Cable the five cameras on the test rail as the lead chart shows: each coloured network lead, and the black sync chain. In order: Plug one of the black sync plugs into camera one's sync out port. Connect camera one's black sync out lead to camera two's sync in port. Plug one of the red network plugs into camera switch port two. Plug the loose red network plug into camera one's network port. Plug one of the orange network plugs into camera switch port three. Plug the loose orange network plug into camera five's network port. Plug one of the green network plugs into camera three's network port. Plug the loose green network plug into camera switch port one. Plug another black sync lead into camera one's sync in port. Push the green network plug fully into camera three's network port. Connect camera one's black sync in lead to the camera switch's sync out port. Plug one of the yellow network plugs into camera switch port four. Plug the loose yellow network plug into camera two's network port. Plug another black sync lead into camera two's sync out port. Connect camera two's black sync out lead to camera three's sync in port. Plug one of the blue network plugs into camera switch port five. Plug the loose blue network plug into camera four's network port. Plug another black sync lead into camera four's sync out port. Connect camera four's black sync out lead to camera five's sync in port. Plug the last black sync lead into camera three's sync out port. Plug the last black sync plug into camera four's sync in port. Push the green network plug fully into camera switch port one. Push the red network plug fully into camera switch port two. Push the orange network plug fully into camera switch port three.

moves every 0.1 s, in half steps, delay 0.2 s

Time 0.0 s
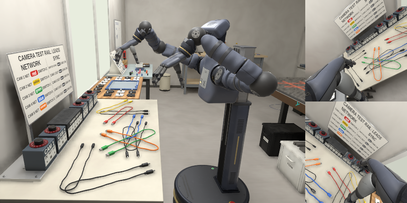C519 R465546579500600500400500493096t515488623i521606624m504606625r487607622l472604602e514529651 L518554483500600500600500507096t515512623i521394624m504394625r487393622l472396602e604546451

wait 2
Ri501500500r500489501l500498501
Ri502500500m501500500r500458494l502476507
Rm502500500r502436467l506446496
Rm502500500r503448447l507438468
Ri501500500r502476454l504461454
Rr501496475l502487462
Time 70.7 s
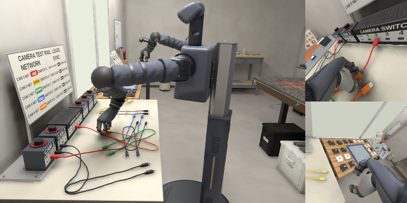C519 R487560671494600496447500585033t515522625i524571625m506571625r490540566l479539560e575535682 L439627516494600504560500580009t516463623i523440625m507440625r490460562l479461556e453545464

L470450537499454498500t502480493i499513496m500510496e482470551
L461464546499452498500t502482493i498512496r500499498l500499498e478462573
L457478551500452500500t502483494i498511496m500509496e481464578
L457496546500456500500t502485495i498509497m499508497r500499498e485484574
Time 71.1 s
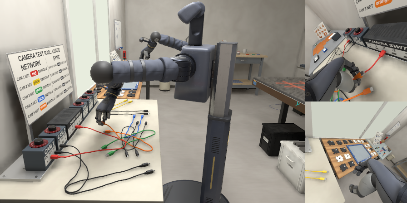C519 R487560671494600497447500585033t515522625i524571625m506571625r490540566l479539560e575535682 L435614522493600503533500594009t515464623i524441625m506440625r490460558l479461553e450537473

L457512534500466500500t502486495i499508497r499499499l500499499
L458524518500478500500t502486495m499507497
L461526507t502487496i499507498r499499499
L469516501r500499499l500499500
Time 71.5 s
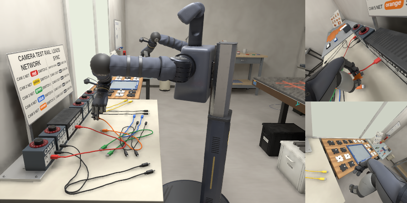C519 R487560671494600496447500585033t515522625i524571625m506571625r490540566l479539560e575535682 L427613530493600500506500600010t515465624i524441625m506440625r490459557l479460552e448536484

L477506499501500502500t503486495r500498499
L488500499
hold
hold
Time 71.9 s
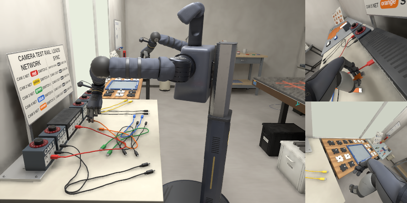C519 R487560671494600496447500585033t515522625i524571625m506571625r490540566l479539560e575535682 L419617531493600500501500600010t515465624i524441626m506440625r490458556l478459551e447539488

L479514500496498488500
L462526500493494479500
L457526500495496482500
L462518502
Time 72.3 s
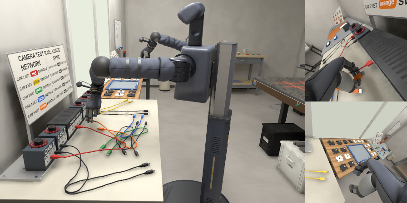C519 R487560671494600496447500585033t515522625i524571625m506571625r490540566l479539560e575535682 L418618530496600499501501600010t515465624i524441626m506440625r490457556l478458551e447540489

L470510500
L477504499
L482502501
L485500501
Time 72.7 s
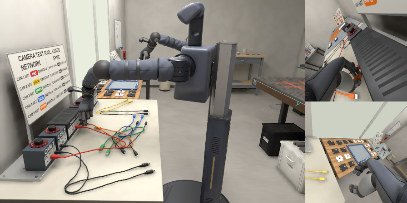C519 R487560671494600496447500585033t515522625i524571625m506571625r490540566l479539560e575535682 L410622531504600497499503600010t515465624i524441626m506440625r490457556l478458551e447544496

L487500500
L487498500
hold
L493498499
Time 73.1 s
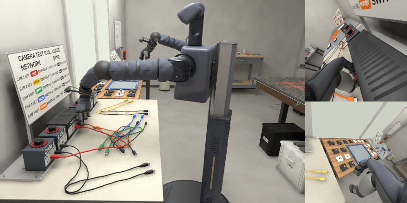C519 R487560671494600496447500585033t515522625i524571625m506571625r490540566l479539560e575535682 L407623531504600497500503600010t514465624i524441626m506440625r490457556l478458551e447545498

hold
hold
Lt505485495
hold
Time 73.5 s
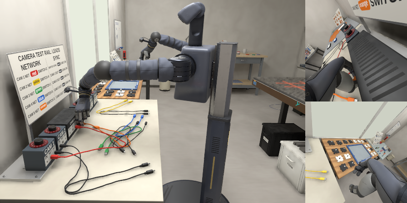C519 R487560671494600496447500585033t515522625i524571625m506571625r490540566l479539560e575535682 L406622531504600497499503600010t514465624i524441626m506440625r490457556l478458551e447545498

L493500499t506478492i498510496m500510496
L487500500t508467484i497517493m500516492r500500501
L483500502t508464481i497518492m500517491
L480500504501498502500t508463481i497519492m499518491r500501500
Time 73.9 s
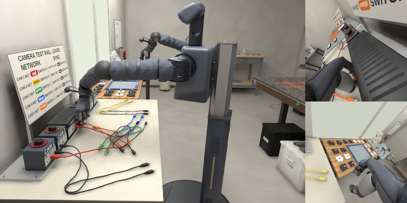C519 R487560671494600496447500585033t515522625i524571625m506571625r490540566l479539560e575535682 L406622531504600497499503600010t514465624i524441626m506440625r490457556l478458551e447545499

L478502505r500500499
L475502504t509464481
L475502504t508465482
L473504505
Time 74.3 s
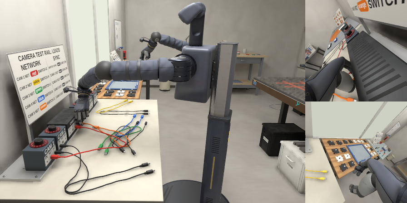C519 R488560671494600496447500585033t515522625i524571625m506571625r490540566l479539560e575535682 L405622531505600496498504600008t512464623i525442625m504440625r490457556l478458551e447546501

L473504505
L474504507
hold
R490504503
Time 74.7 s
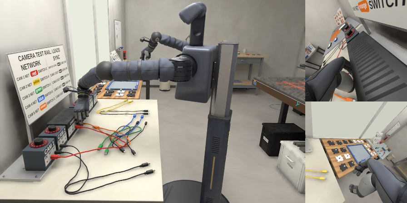C519 R488560671494600497447500585033t515522625i524571625m506571625r490540566l479539560e575535681 L404622531503600496497504600008t511464623i524442625m503440625r490457556l478458551e447546501

hold
hold
R488504502 L473504508502498499500
L473504510502496499500
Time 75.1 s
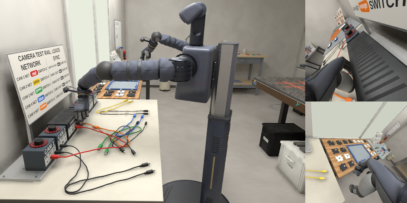C519 R488560671494600497447500585033t515522625i524571625m506571625r490540566l479539560e575535682 L404622531503600496496504600008t511464623i524441625m503440625r490457556l478458551e447546502

L474500507
L474500503
L475502500
L475504500
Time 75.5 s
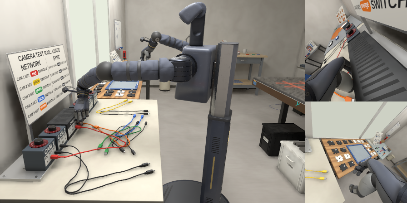C519 R488560671494600497447500585033t515522625i524571625m506571625r490540566l479539560e575535682 L404622531503600496493504600008t510464623i524441626m503440625r490457556l478458551e447547503

L474506503
L473506505
L474504507
L474502507
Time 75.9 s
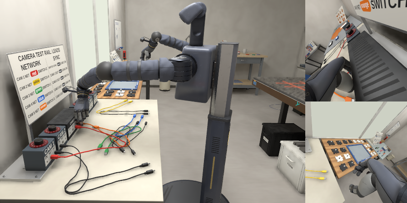C519 R488560671494600496447500585033t515522625i524571625m506571625r490540566l479539560e575535682 L404622531502600496493504600008t510464623i524441625m503440625r490457556l478458551e447547502

hold
hold
L487500500t508470486i496517493m503516492
R489504501 L497498495503504496500t503487496i498507498m501507498
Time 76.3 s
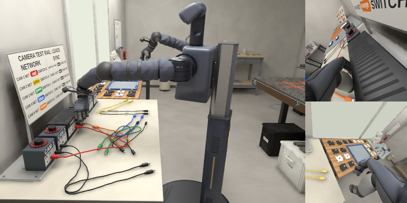C519 R488560671494600497447500585033t515522625i524571625m506571625r490540566l479539560e575535682 L404622531502600496493504600008t510463623i524441626m503440625r490457556l478458551e447547503

L499492494t499500500i500499500m499500500
L500486496t499502500i501498500m498498500
L501474497t500502500i501497500m499497500
L505462497t500503499i501496499m499496499
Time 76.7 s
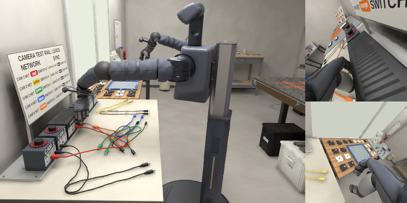C519 R487560671494600496447500585033t515522625i524571625m506571625r490540566l479539560e575535682 L404622531503600497494503600011t510466624i524440626m503439626r490457556l478458551e447545500

L515454499t502506500i500494500m500495500r500502503l500501501
L528450501500500500500t503505501m502498500r500503504l501502505
L544444501501504506500t504503501r500502506l500501504e503444467
L555446500503508510500i499500500m503500500l500501503e505434463
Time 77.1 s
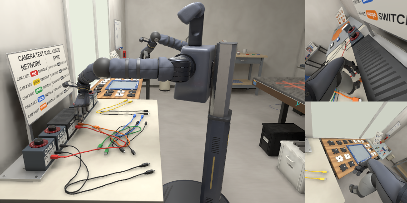C519 R487560671494600496447500585033t515522625i524571625m506571625r490540566l479539560e575535682 L406614531503600497494503600020t511470623i524435625m502434625r490458557l478459552e447541497

L542466498504510512500m502500500l500500502
L520494498504508512500t501500500r500500502
L504520500r500500502l501500502
L498536501501502502500r500500502
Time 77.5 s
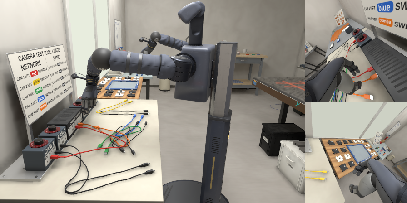C519 R487560671494600496447500585033t515522625i524571625m506571625r490540566l479539560e575535682 L415605531495600500500500600023t514472624i523434626m506434625r490459562l478460556e448530489

L500536500r500500502l500500502
L502524499r500500502l500500502
L503510501
L500504500
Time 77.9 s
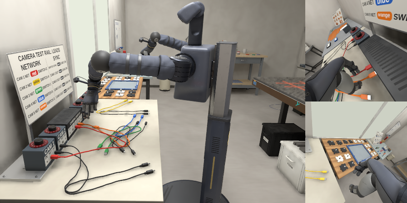C519 R487560671494600496447500585033t515522625i524571625m506571625r490540566l479539560e575535682 L415611531493600500501500600023t515472624i523434626m506434625r490460565l478460558e447533489

hold
hold
L475510500t501499500i500501500m500501500
L450520500
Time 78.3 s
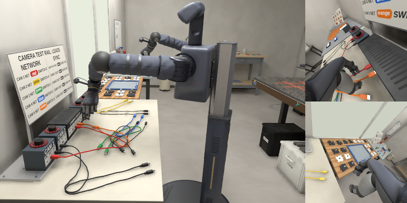C519 R487560671494600496447500585033t515522625i524571625m506571625r490540566l479539560e575535682 L415612531493600500501500600023t515472624i523434626m506434625r490460566l478460559e447534489

L453528501
L469530501
L484530500
L495526498
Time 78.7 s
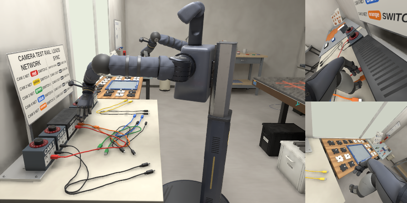C519 R487560671494600496447500585033t515522625i524571625m506571625r490540566l479539560e575535682 L407617531494600500501500600021t515471624i523435626m506435625r490460566l478460559e447537493

L499518498
L500512500
hold
hold
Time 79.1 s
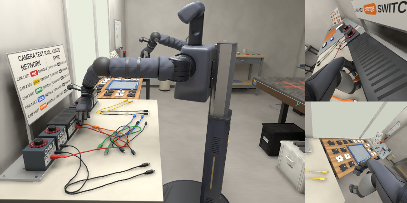C519 R487560671494600496447500585033t515522625i524571625m506571625r490540566l479539560e575535682 L405621531493600500501500600020t515471624i523435626m506436625r490460566l478460559e447540495

L499504498
Lm501497501
Lt500496500i500505500m501502501
Lm500503501
L499504498500500500500t500495500i500506500m500501501
Lt500496500i500506500m500498500
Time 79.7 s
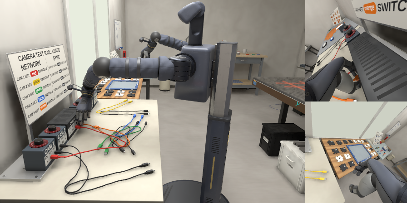C519 R487560671494600496447500585033t515522625i524571625m506571625r490540566l479539560e575535682 L406622531493600500501500600017t515469624i523437626m507438625r490460566l478460559e447541495

Lt499500500i500504500
Lt501487495i499507497m500507497r500500499l501500499
Lt503473488i497514493m499514494r500500497l501500498
Lt505464481i496519490m499519491l501500497
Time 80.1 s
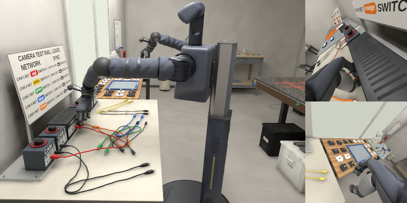C519 R487560671494600496447500585033t515522625i524571625m506571625r490540566l479539560e575535682 L405622531493600500501500600013t515467625i524441626m506439625r490460566l478460559e447541495

Lr500500497
Lt505466482i498518492m498517492r500500497l500500498
Ll500500498
Lr500500497l500500498
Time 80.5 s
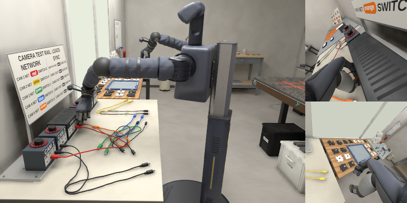C519 R487560671494600496447500585033t515522625i524571625m506571625r490540566l479539560e575535682 L405622531493600500501500600008t515465623i521442625m509441624r490460563l479460556e447541495

hold
Lr500499497l500499498
L496500500t504466483i496520492l500499498
L489502501500498500500
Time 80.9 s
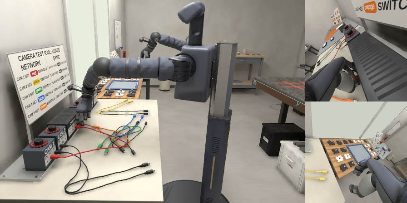C519 R487560671494600496447500585033t515522625i524571625m506571625r490540566l479539560e575535682 L406622531493600500501500600007t516463623i524441625m502443624r490460560l479460554e447541495

L486502503r500499498l500499498
L480502504501496502500
L475504504
L473504505t505466482i496521491m504517492r499499499
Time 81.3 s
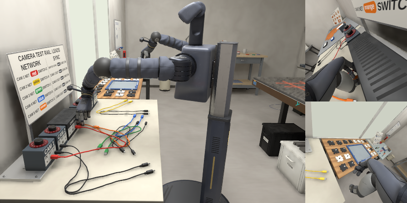C519 R488560671494600496447500585033t515522625i524571625m506571625r490540566l479539560e575535682 L406622531494600499500501600007t515463623i524441626m501442624r490458557l478459552e447541496

L472504506
L470504507502500504500
L467506506
R490504503 L465506507
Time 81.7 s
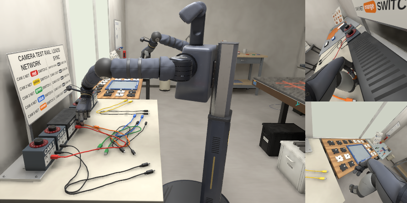C519 R488560671494600497447500585033t515522625i524571625m506571625r490540566l479539560e575535682 L405622531495600499498501600007t515462623i524440626m502441625r490458556l478458551e447542498

hold
hold
hold
hold
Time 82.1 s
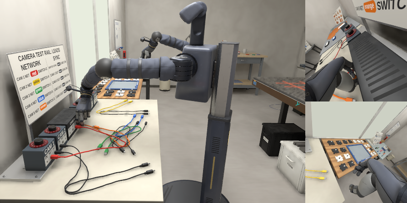C519 R489559671494600497447499585033t515522625i524571625m506571625r490540566l479539560e576535682 L405622531495600498497502600007t515461623i524440626m502440625r490458556l478458551e447543499

R485506501 L465506507503498505500
L465506510503494505500
L465504507
L466502505
L465502503
